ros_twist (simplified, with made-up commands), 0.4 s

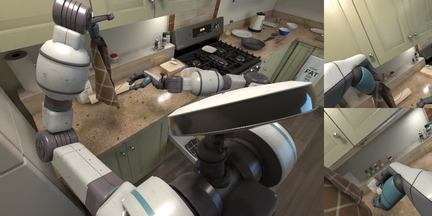R 709 -112 1201, 37 86 -34, 92 -38 4, 37, tips 22 29 153, 30 86 155, 6 86 154. L 736 15 1478, 31 -29 -90, -91 19 -37, 0, tips 21 -48 154, 31 -62 155, 9 -60 154. Base. Camera 6 254 1796, 54 -46 -71, -62 -79 4

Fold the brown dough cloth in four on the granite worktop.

right_twist: {linear: {x: 0.000, y: 0.066, z: -0.009}, angular: {x: 0.13, y: -0.03, z: -0.33}}
right_gripper: {position: 0.037}
right_thumb: {thumb_x: 0.000, thumb_y: 0.000, thumb_z: 0.000}
right_index: {index_x: 0.000, index_y: 0.000, index_z: 0.000}
right_middle: {middle_x: 0.000, middle_y: 0.000, middle_z: 0.000}
left_twist: {linear: {x: 0.000, y: 0.000, z: 0.000}, angular: {x: 0.00, y: 0.00, z: 0.00}}
left_gripper: {position: 0.000}
left_thumb: {thumb_x: 0.000, thumb_y: 0.000, thumb_z: 0.000}
left_index: {index_x: 0.000, index_y: 0.000, index_z: 0.000}
left_middle: {middle_x: 0.000, middle_y: 0.000, middle_z: 0.000}
cmd_vel: {linear: {x: 0.000, y: 0.000}, angular: {z: 0.000}}
